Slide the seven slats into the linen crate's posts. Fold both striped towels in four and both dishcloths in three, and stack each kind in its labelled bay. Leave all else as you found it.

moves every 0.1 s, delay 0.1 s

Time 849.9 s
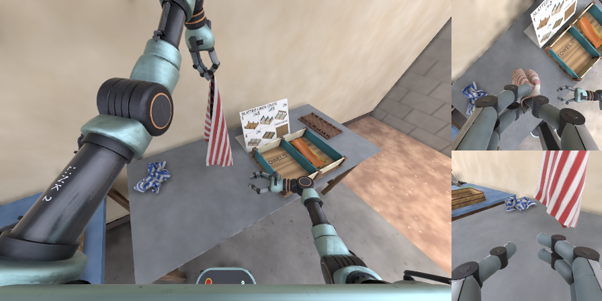C548 R533668347410531529531500595027t500478645i512521647m488522647e579629253 L485555390514597522594494467000t500504644i512498647m488501645e460540311 E500548

L499500498496475494500
L499500499496474494500
L499499499497474494500
L500499498497475494500
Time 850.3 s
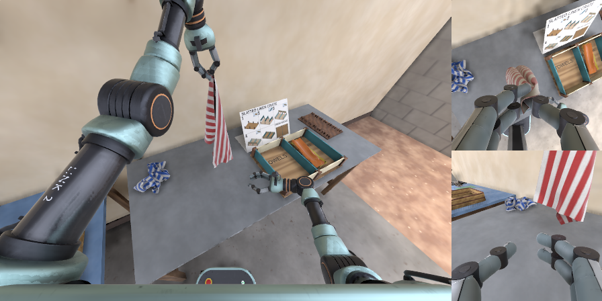C548 R533668347410531529531500595027t500478645i512521647m488522647e579629253 L485556390514596522599485504000t500504644i512498647m488502645e460540311 E500548

L500499498496475494500
L500499498496475494500
L499499498497475495500
L499499498497475495500
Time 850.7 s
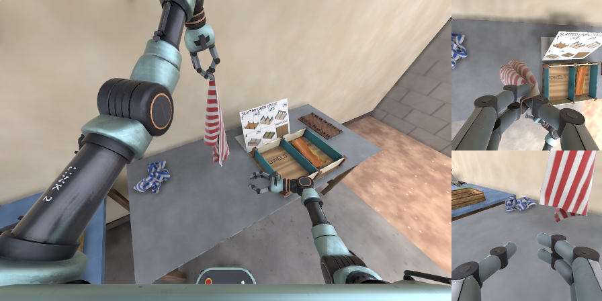C548 R533668347410531529531500595027t500478645i512521647m488522647e579629253 L485555390514596522589478540000t500503644i512497647m488502645e460540311 E500548

L499499499496475494500
L500499499496475494500
L499499498497478495500
L500499498498482496500
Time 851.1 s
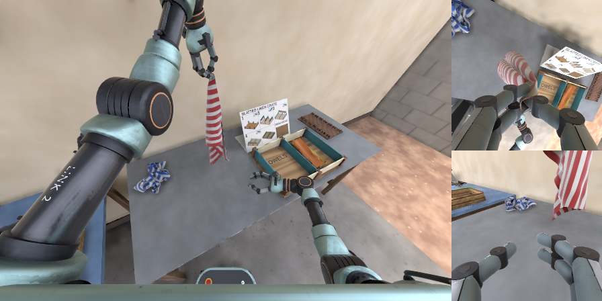C548 R533668347410531529531500595027t500478645i512521647m488522647e579629253 L485555390514597522567475570000t500503644i512497647m488503645e460540311 E500548

L499499498499486496500
L500499498499490497500
L499500499
hold
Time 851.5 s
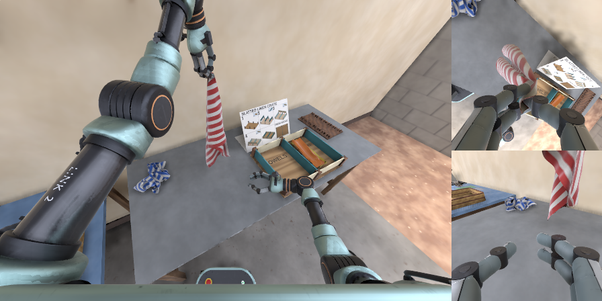C548 R533668347410531529531500595027t500478645i512521647m488522647e579629253 L485555390514596522549473583000t500503644i512497647m488503645e460541311 E500548

hold
hold
hold
hold
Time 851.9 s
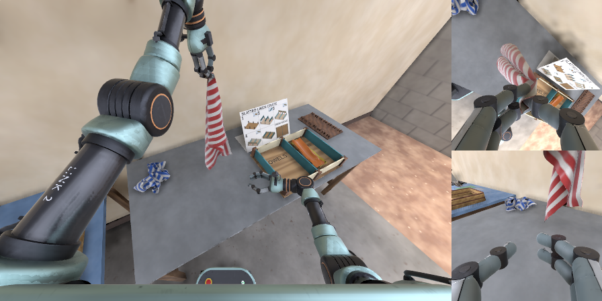C548 R533668347410531529531500595027t500478645i512521647m488522647e579629253 L485556390514596522548474584000t500503644i512497647m488503645e460540311 E500548

hold
hold
hold
hold
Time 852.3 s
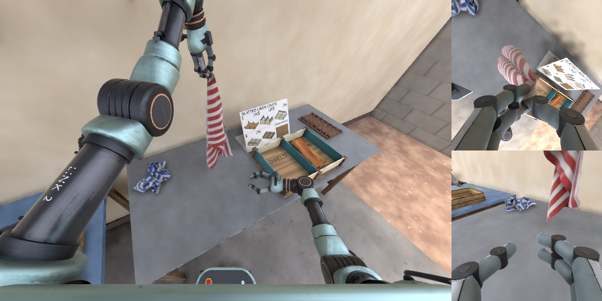C548 R533668347410531529531500595027t500478645i512521647m488522647e579629253 L485556390514596522548474584000t500503644i512497647m488503645e460540311 E500548

hold
hold
hold
hold
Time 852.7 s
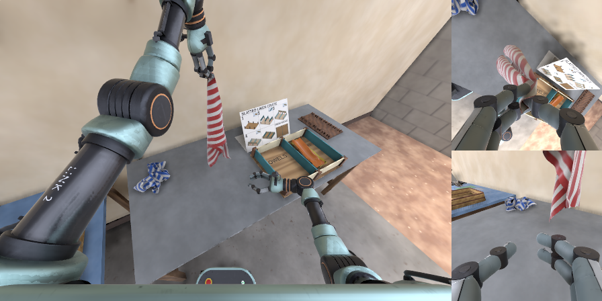C548 R533668347410531529531500595027t500478645i512521647m488522647e579629253 L485556390514596522548474584000t500503644i512497647m488503645e460540311 E500548

hold
hold
hold
hold
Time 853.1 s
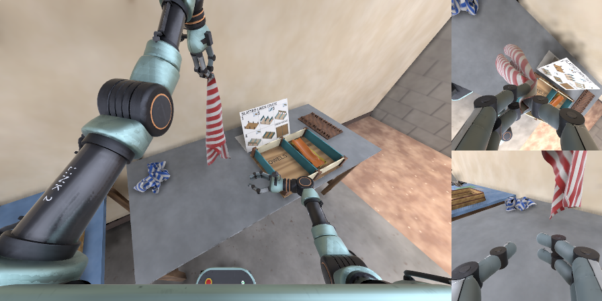C548 R533668347410531529531500595027t500478645i512521647m488522647e579629253 L485556390514596522548474584000t500503644i512497647m488503645e460540311 E500548

hold
hold
hold
hold
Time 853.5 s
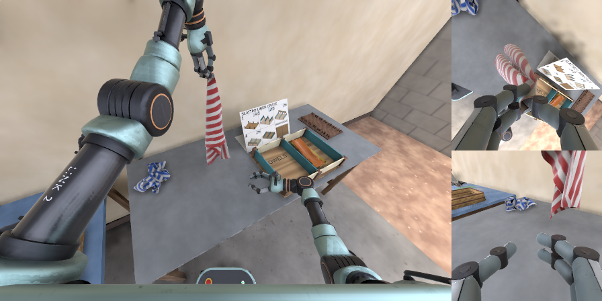C548 R533668347410531529531500595027t500478645i512521647m488522647e579629253 L485556390514596522548474584000t500503644i512497647m488503645e460540311 E500548

hold
hold
hold
hold
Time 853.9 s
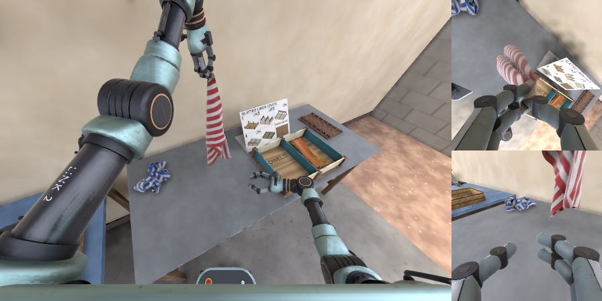C548 R533668347410531529531500595027t500478645i512521647m488522647e579629253 L485556390514596522548474584000t500503644i512497647m488503645e460540311 E500548

hold
hold
hold
hold
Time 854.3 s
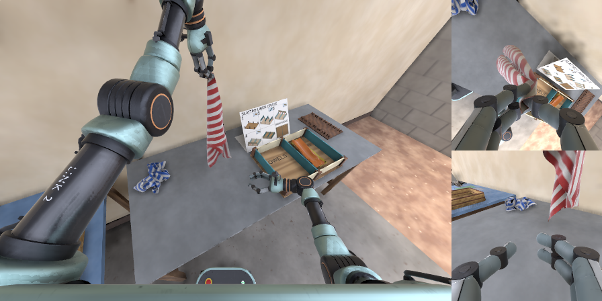C548 R533668347410531529531500595027t500478645i512521647m488522647e579629253 L485556390514596522548474584000t500503644i512497647m488503645e460540311 E500548

hold
hold
hold
hold
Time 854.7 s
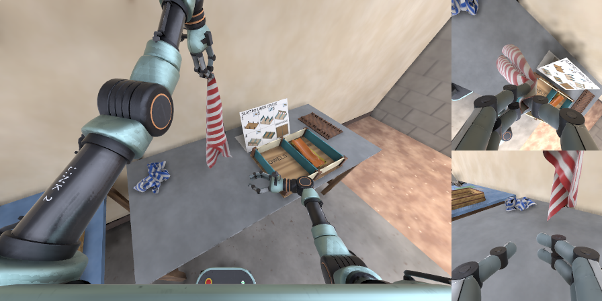C548 R533668347410531529531500595027t500478645i512521647m488522647e579629253 L485556390514596522548474584000t500503644i512497647m488503645e460540311 E500548

hold
hold
hold
hold
hold
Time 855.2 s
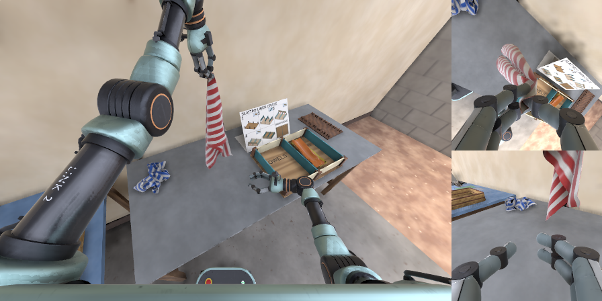C548 R533668347410531529531500595027t500478645i512521647m488522647e579629253 L485556390514596522548474584000t500503644i512497647m488503645e460540311 E500548

hold
hold
hold
hold
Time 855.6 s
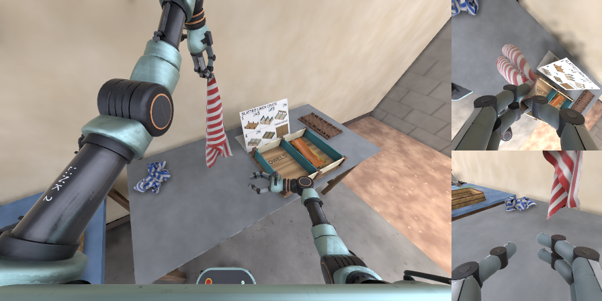C548 R533668347410531529531500595027t500478645i512521647m488522647e579629253 L485556390514596522548474584000t500503644i512497647m488503645e460540311 E500548

hold
hold
hold
hold
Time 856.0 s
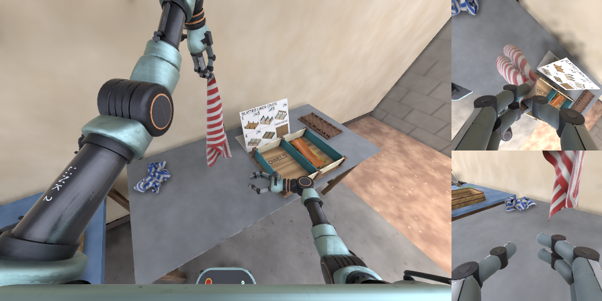C548 R533668347410531529531500595027t500478645i512521647m488522647e579629253 L485556390514596522548474584000t500503644i512497647m488503645e460540311 E500548

hold
hold
hold
hold
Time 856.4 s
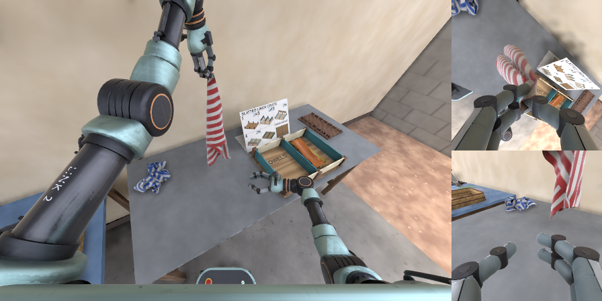C548 R533668347410531529531500595027t500478645i512521647m488522647e579629253 L485556390514596522548474584000t500503644i512497647m488503645e460540311 E500548

hold
hold
R499499500
R496498506500501500500
R493497514500502501500
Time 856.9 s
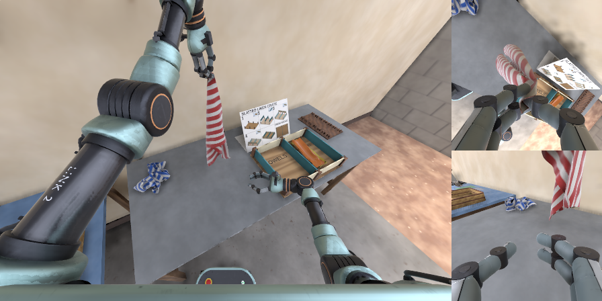C548 R533667347410531529531500595027t500478645i512521647m488522647e579629253 L485556390514596522548474584000t500503644i512497647m488503645e460540311 E500548

R487495525501503501500
R483494533501503501500
R481493537500503501500
R482493538500504501500
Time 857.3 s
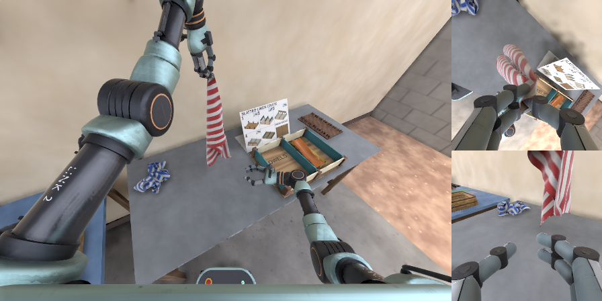C548 R527666359410529533535500594027t500478645i512521647m488522647e574628261 L485556390514596522548474584000t500503644i512497647m488503645e460540311 E500548

R482493537501504500500
R483493535501504500500
R485493528500503501500
R490496519500503500500
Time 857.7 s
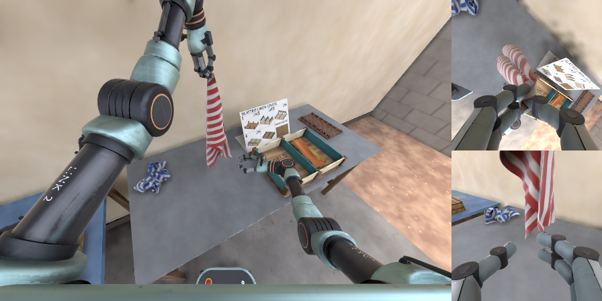C548 R520663375412528538539500592027t500478645i512521647m488522647e567622276 L485555390514596522548474584000t500503644i512497647m488503645e460540311 E500548

R495498509
R499499502
R500498499500500500500
hold
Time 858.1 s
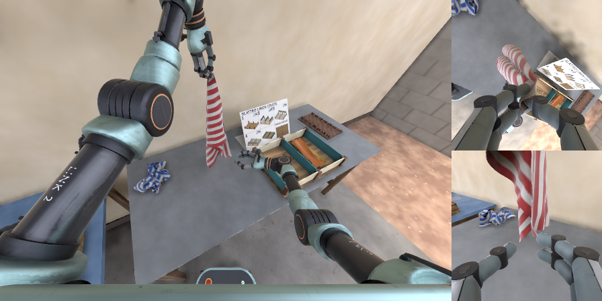C548 R518662379412528540541500591027t500478645i512521647m488522647e565619281 L485556390514596522548474584000t500503644i512497647m488503645e460540311 E500548

hold
hold
hold
hold
hold
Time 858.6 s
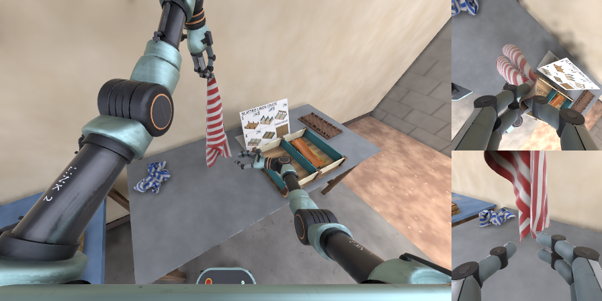C548 R518662379412528539541500591027t500478645i512521647m488522647e565619281 L485556390514596522548474584000t500503644i512497647m488503645e460540311 E500548

hold
hold
L500499498
hold
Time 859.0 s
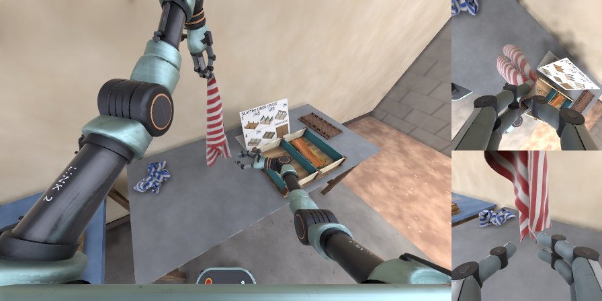C548 R518662379412528539541500591027t500478645i512521647m488522647e565619281 L485556390514596522548474584000t500503644i512497647m488503645e460540311 E500548

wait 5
R498499500500501499500
R495499502499501497500
R490499504498502495500
R486499507497503494500
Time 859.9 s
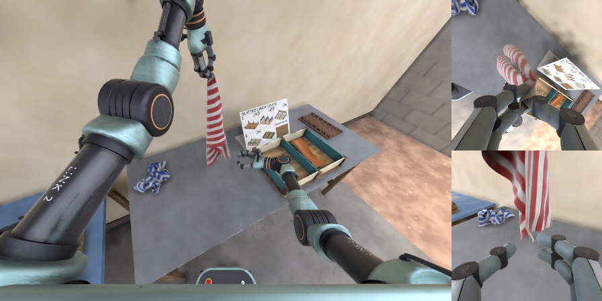C548 R517662379413530540542500591027t500478645i512521647m488522647e565619280 L485555390514596522548474584000t500503644i512497647m488503645e460540311 E500548

R484501507497503494500
R483502508498502495500
R482504508499501497500
R482507508
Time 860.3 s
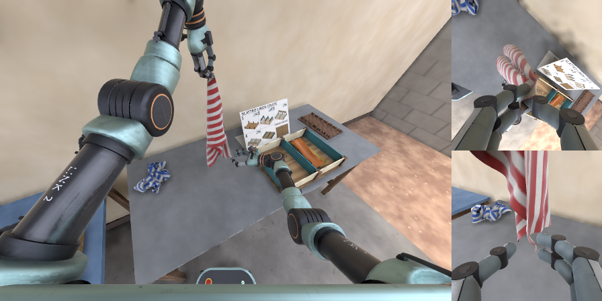C548 R511663383417538542545500589027t500478645i512521647m488522647e560618282 L485555390514596522548474584000t500503644i512497647m488503645e460540311 E500548

R486507506
R490505504
R494502502
hold
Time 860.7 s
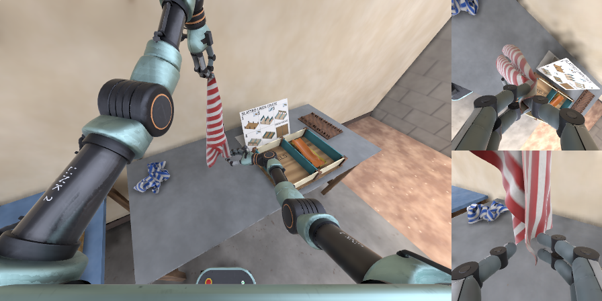C548 R505666386418539542545500589027t500478645i512521647m488522647e556614287 L485555390514596522548474584000t500503644i512497647m488503645e460540311 E500548

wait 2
Rt500501500i500498500m500498500
Rt500505500i500494500m500494500
hold
Rt500505500i500494500m500494500
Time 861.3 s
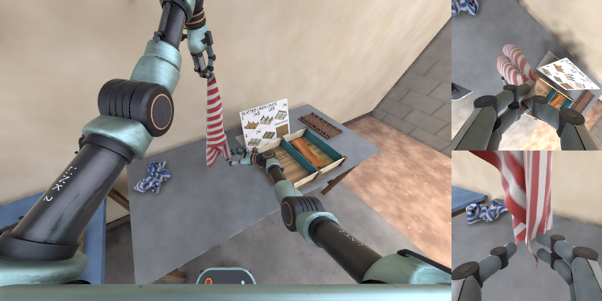C548 R504666386418539542545500589024t500479645i512519647m488520647e556613288 L485555390514596522548474584000t500503644i512497647m488503645e460540311 E500548

Rt500505500i500494499m500494499
Rt500505500i500494499m500494499
Rt500505500i500494500m500494500
Rt500505500i500495500m500495500
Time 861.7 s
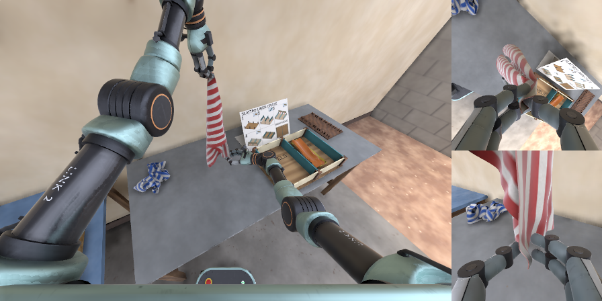C548 R504666386418539542545500589010t500486645i512512647m488513646e556613288 L485555390514596522548474584000t500503644i512497647m488503645e460540311 E500548

Rt500505500i500495500m500495500
Rt500505500i500495500m500495500
Rt500505500i500495500m500495500
Rt500505500i500495500m500495500
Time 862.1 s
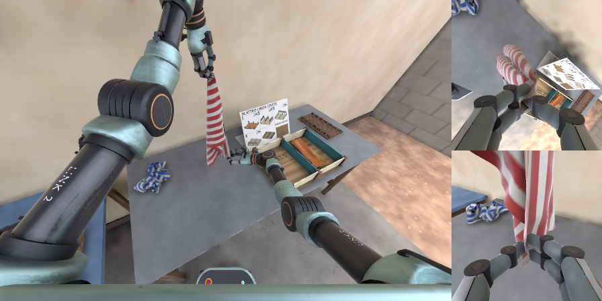C548 R504666386418539542545500589000t500491646i512506647m488507647e556613288 L485555390514596522548474584000t500503644i512497647m488503645e460540311 E500548

Rt500506500i500494500m500494500
Rt500503499i500497499m500497499
Rt500516492i500486494m500487494
Rt500527484i500477488m500478488
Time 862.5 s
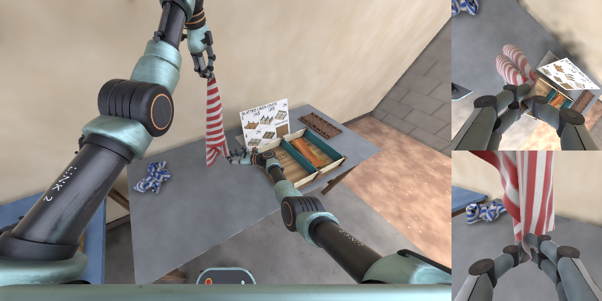C548 R504666386418539542545500589000t500492647i512505649m488505648e556613288 L485555390514596522548474584000t500503644i512497647m488503645e460540311 E500548

Rt500533478i500472484m500473484
Ri500474484
Rm500476486
Rt500530480i500475485
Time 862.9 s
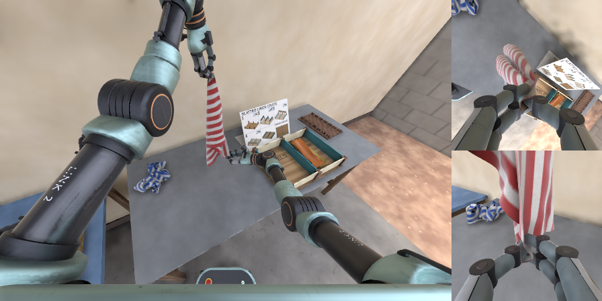C548 R504666386418539542545500589000t500495646i512503647m488501646e556613288 L485555390514596522548474584000t500503644i512497647m488503645e460540311 E500548

hold
hold
hold
hold
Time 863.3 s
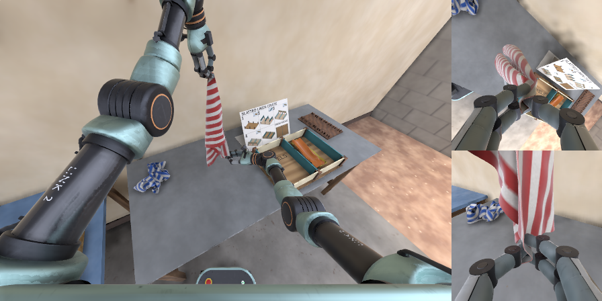C548 R504666386418539542545500589000t500495646i512503647m488500646e556613288 L485555390514596522548474584000t500503644i512497647m488503645e460540311 E500548

hold
hold
hold
hold
hold
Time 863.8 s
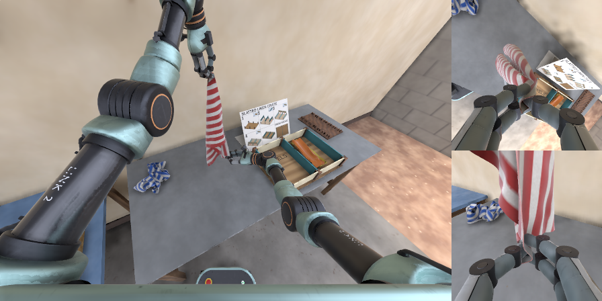C548 R504666386418539542545500589000t500495646i512503647m488500646e556613288 L485555390514596522548474584000t500503644i512497647m488503645e460540311 E500548

hold
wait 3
R502498498501499499500 L498499499501501501500
R504497498502498498500 L496500500502503502500
R506496498504497496500 L495501501503506502500
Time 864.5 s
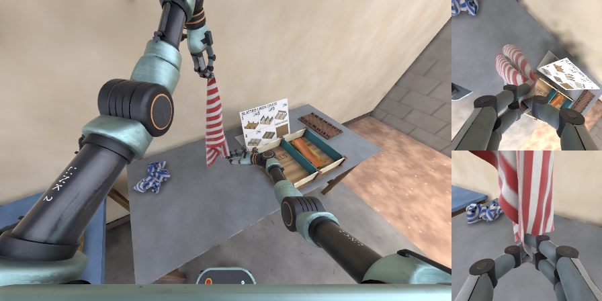C548 R505666386418539541545499589000t500495646i512503647m488500646e556613288 L485555390514596523549474583000t500503644i512497647m488503645e460541311 E500548

R508495499506496495500 L493501501504509503500
R510493499507495493500 L490501502505511504500
R512491498508494492500 L488502503506513505500
R513491497509493492500 L488504503506514505500
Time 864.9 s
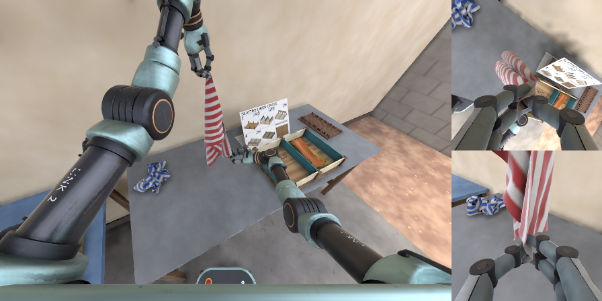C548 R508664386419542540539489591000t500496646i512503647m488500646e558614287 L482556391513596526560472575000t500503644i512497647m488503645e459544311 E500548

R513490498509493492500 L488503503506514505500
R512490499509493492500 L489504503506514505500
R513490498509493491500 L489504502507514506500
R513489497509493491500 L489503501507514506500
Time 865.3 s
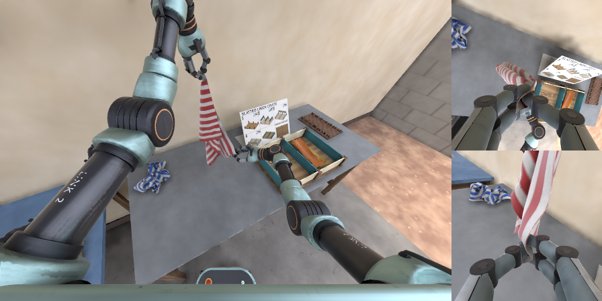C548 R514661386420547538528473592000t500496645i512502647m488500646e560615286 L477558393512594532576471558000t500503644i512497647m488502646e458550313 E500548

R513489497509493492500 L489504500506514505500
R513488498508493492500 L489504499506514505500
R512488498508493492500 L490505499506514505500m500520487
R512488498509493491500 L490506499506515506500
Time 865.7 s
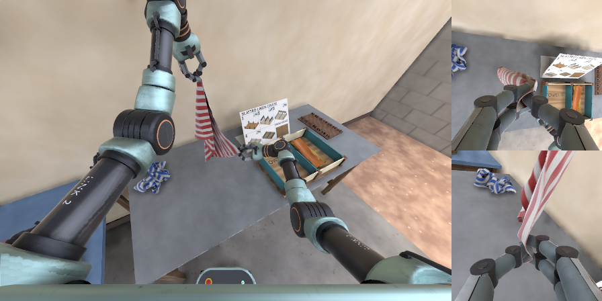C548 R519657385423552536514459590000t500496645i512502647m488501646e563616285 L473560394512592538588472539000t500502644i512498647m488501646e456558313 E500548

R513489497509494491500 L490506498506515506500
R513487497507497492500 L490506497506514506500
R512487496504500493500 L491505496506513507500
R512487497503502493500 L490506496505513509500
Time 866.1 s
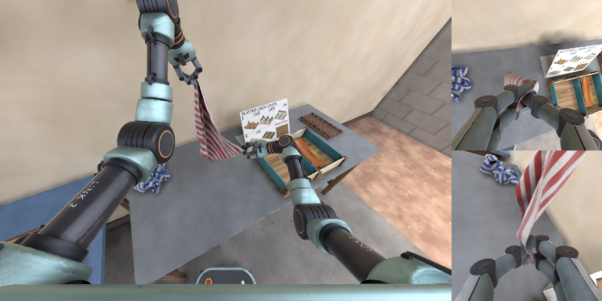C548 R525652384427557537502448585000t500497645i512502647m488501646e565617283 L469562394513589543596478517000t500502644i512498647m488501646e454565312 E500548

R513486497502504493500 L490507495505512509500
R513486496502505494500 L490508495505512509500
R513485496502505494500 L490509495505513509500
R513484496502504493500 L490509495504513509500
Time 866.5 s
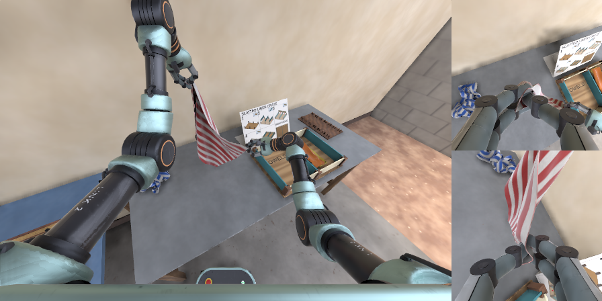C548 R530647384434563542501445583000t500497645i512502647m488501646e567620280 L465566393510587548599490498000t500502644i512498646m488500646e454573311 E500548

R513484496502504493500 L490509495504512509500
R512484497502505494500 L490510495505512509500
R512484496502505494500 L489510495505513510500
R512484496501504493500 L490510494505513509500
